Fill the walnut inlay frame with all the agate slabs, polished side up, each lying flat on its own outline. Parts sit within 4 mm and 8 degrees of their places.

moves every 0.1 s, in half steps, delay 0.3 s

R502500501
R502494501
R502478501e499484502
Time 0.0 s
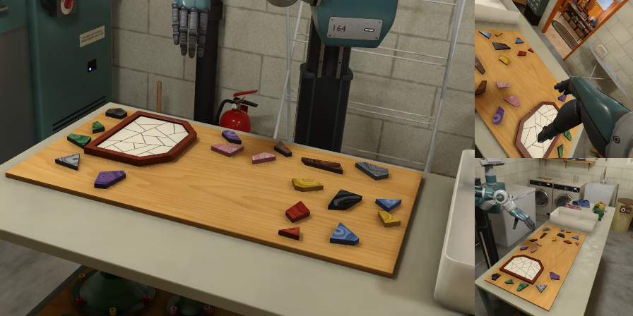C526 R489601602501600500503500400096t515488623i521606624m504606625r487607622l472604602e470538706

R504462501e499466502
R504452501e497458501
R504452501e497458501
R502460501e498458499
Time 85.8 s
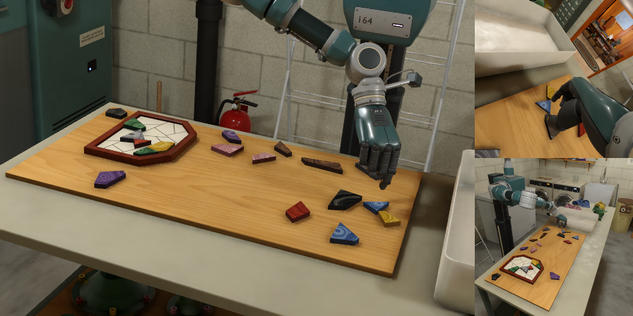C526 R581645542501600500521500402020t515522625i515571625m506544574r490540566l478539559e506563597

hold
hold
R504498501
hold
R504496501
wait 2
R501498503
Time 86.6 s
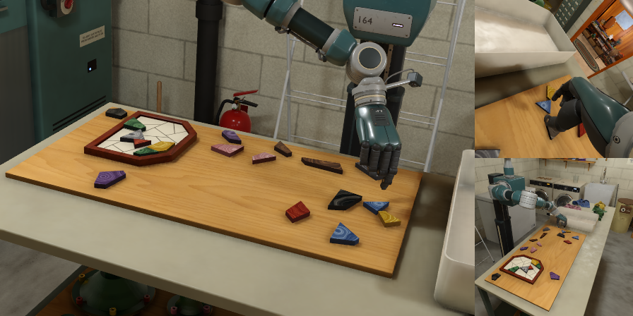C526 R582644542501600500521500402021t515522625i515572625m506544574r490540566l478539560e506563597

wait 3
Rt500499500i500501500
R501500503500504500500
R496500505500510500500
R492500512500518500500
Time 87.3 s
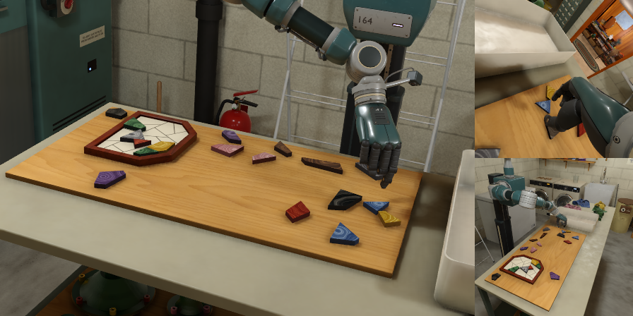C526 R581644542501600500521500402022t515521625i515572625m506544574r490540566l478539560e506562598

R485500518500532500500
R479500525499544502500
R470498532499560502500
R466500539500572500500
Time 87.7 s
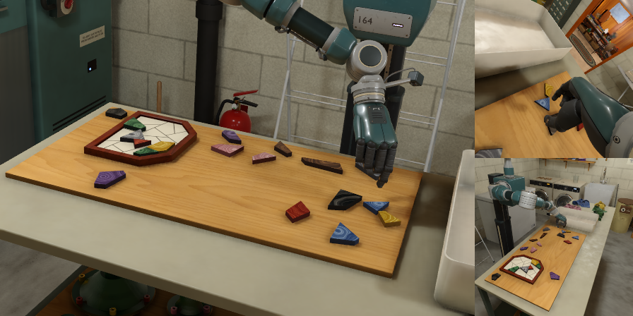C526 R579644544501600500507500400023t515521625i515573625m506544574r490540566l478539560e505564598

R459502547500584500500
R454500550500594500500
R449500552499600502500
R448500554501600503500e519502487
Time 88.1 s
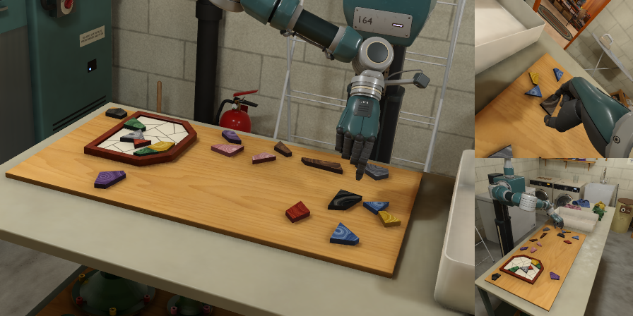C526 R571644552501600499458500409023t515521625i515573625m506544574r490540566l478539560e506568597

R447502556502602501500
R446500556502604501500
R445502557502604501500
R444500555502602501500
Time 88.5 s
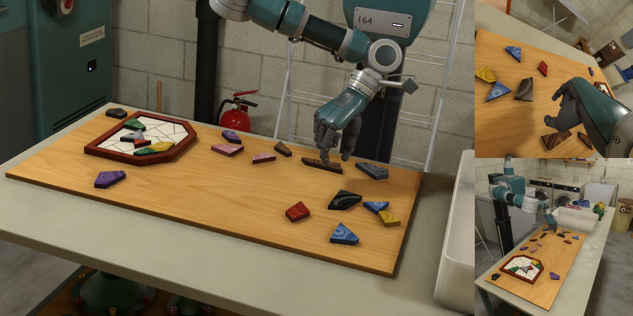C526 R560644563501600499408500460023t515521625i515573625m506544574r490540566l478539560e508571596

R446502556502602501500
R447502556500604500500
R447502556500604500500e466406520
R447500556500604500500
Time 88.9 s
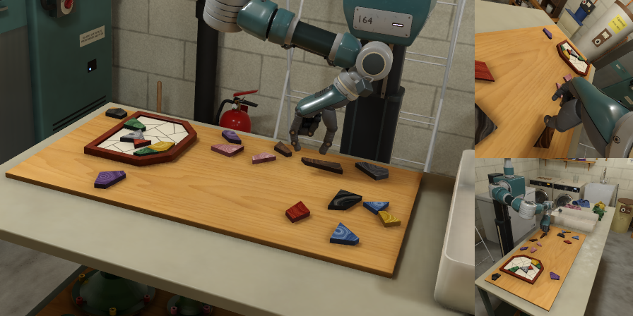C526 R548644574500600499406500534023t515521625i515573625m506544574r490540566l478539560e502579601

R447494552500604500500
R445502557501602498500
R444500555501602498500
R447500556500602500500
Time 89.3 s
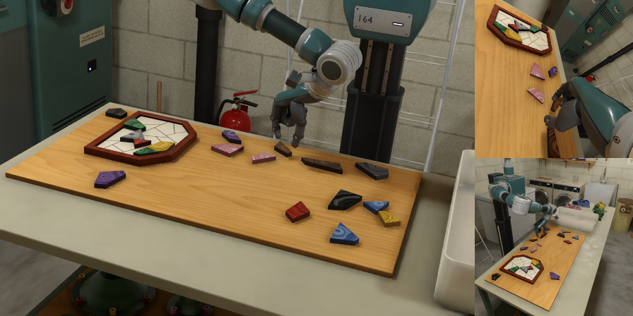C526 R537645586499600499454500589023t515521625i515573625m506544574r490540566l478539560e492569610

R450500555500600500500
R451500553500598500500
R454500550500594500500
R457500547500586500500
